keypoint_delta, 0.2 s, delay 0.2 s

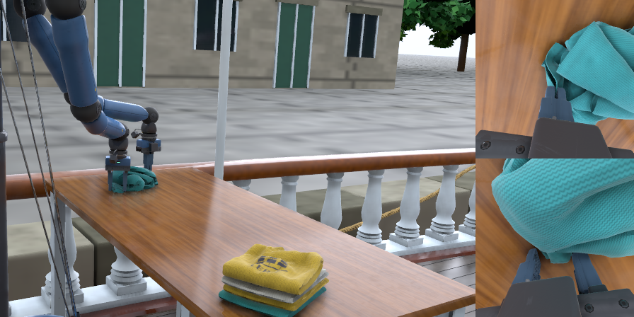R -441 591 2239, -1 100 0, 99 1 17, 45. L -351 547 2424, 0 100 -1, -75 -1 -66, 2. Base. Camera 612, 1 20 98, 100 -6 0

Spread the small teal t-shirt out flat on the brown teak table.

R500502500500501500500501500 L500500500503500503497500497 B500500500
